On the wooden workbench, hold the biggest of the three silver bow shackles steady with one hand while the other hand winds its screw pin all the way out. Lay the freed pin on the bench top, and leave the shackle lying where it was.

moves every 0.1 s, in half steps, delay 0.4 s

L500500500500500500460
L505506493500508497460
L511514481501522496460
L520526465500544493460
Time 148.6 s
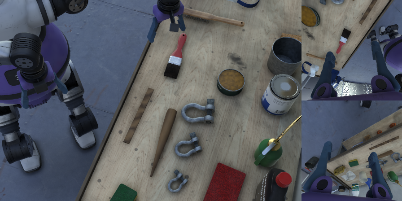C560 R423749396500600500591500542100e344707398 L513756461500600500409500458100e496721537

L528538449502568487460
L536550435503586482471
L543556425507594480500
L547562418509596480500
L548564414512598479500
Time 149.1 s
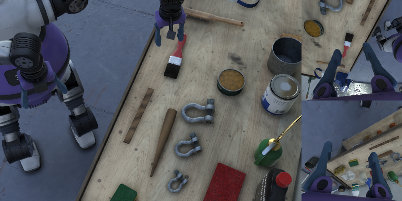C560 R423749396500600500591500542100e344707398 L517761454506600500401506489060e498721531

L548564414515598479500
L548564414519596477500
L549566417522594476500
L548570424524592476500
L541570441524580480500
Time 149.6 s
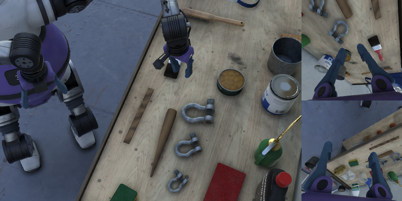C560 R423749396500600500591500542100e344707398 L529778432523597498433517572031e502720512

L534568463520562482500
L524556480511540488500
L515542493506520495500
L508524499
hold
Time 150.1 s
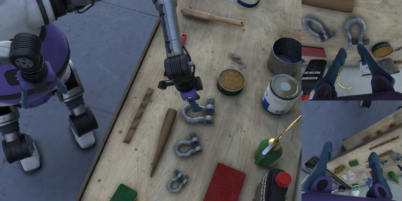C560 R423749396500600500591500542100e344707398 L541797414538592496505503600031e503725492

L502502501
hold
L500500500
hold
hold
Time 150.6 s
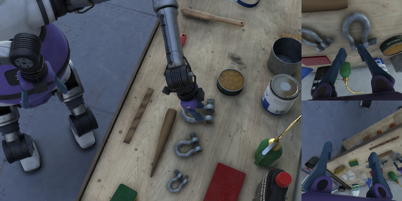C560 R423749396500600500591500542100e344707398 L543803413540591495514500599031e504727490

L502502501
L504512501
L508526499
L511538498
L513542499
L513540499
L510534500
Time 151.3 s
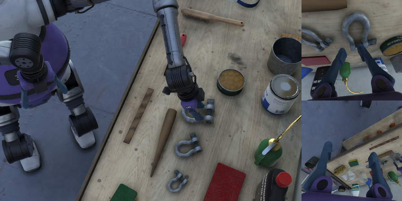C560 R423749396500600500591500542100e344707398 L544805414540591495514500599031e504728489

L506528499
L504522498
L503512500
hold
hold
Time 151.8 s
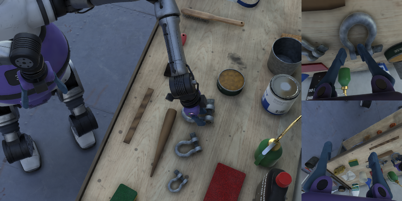C560 R423749396500600500591500542100e344707398 L547816413540592495514500599031e505733486

L500502500500498500469
hold
L500502500500500500500
hold
hold
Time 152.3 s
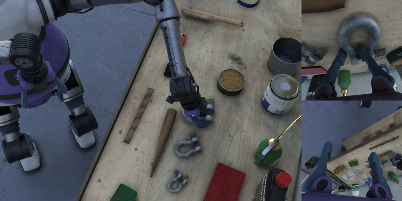C560 R423749396500600500591500542100e344707398 L547818413540591495514500599031e505733486

hold
hold
hold
Re501510491
Re505526479
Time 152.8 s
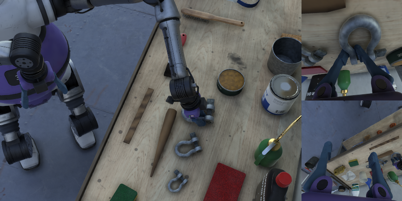C560 R423749396500600500591500542100e344707398 L547818413540591495513500599016e505733486

Re508538471
Re512544469
Re515546472
Re517548475
Re519548479
R502502501500502500460e516534487 L502496501501500496500
